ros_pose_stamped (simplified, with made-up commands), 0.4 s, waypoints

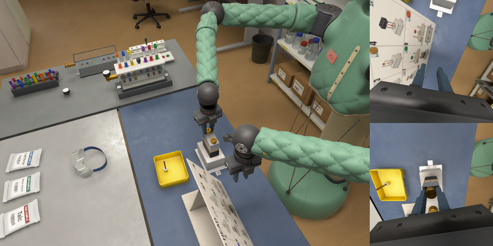R 770 55 980, 0 0 -100, -98 -22 0, 25. L 749 348 1037, 0 0 -100, -100 -7 0, 29. Camera 1017 800 1863, -13 -67 -73, -96 26 -6
right_pose: {position: {x: 0.7705, y: 0.0550, z: 0.9796}, orientation: {x: -0.781, y: 0.625, z: 0.001, w: 0.000}}
right_gripper: {position: 0.0248}
left_pose: {position: {x: 0.7485, y: 0.3479, z: 1.0369}, orientation: {x: -0.733, y: 0.681, z: -0.001, w: 0.000}}
left_gripper: {position: 0.0286}

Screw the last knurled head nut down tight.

right_pose: {position: {x: 0.7703, y: 0.0543, z: 0.9790}, orientation: {x: -0.712, y: 0.702, z: 0.001, w: -0.001}}
right_gripper: {position: 0.0212}
left_pose: {position: {x: 0.7488, y: 0.3480, z: 1.0381}, orientation: {x: -0.732, y: 0.681, z: -0.002, w: 0.000}}
